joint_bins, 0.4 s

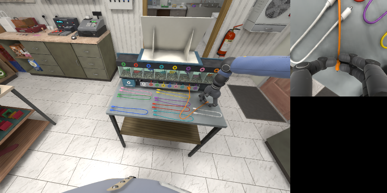R joints 101 50 -123 97 -64 3 98, 768 -413 9, 1 0 -100, 78 62 1, 5, tips 0 -16 159, 15 9 160, -15 13 160. Torso joints 742. Base. Camera 136 3 707, 68 9 -73, 13 -99 -1

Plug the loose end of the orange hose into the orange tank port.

128 128 128 128 128 128 128 0 128 133 125 128 124 127 128 125 126 128 128 128 128
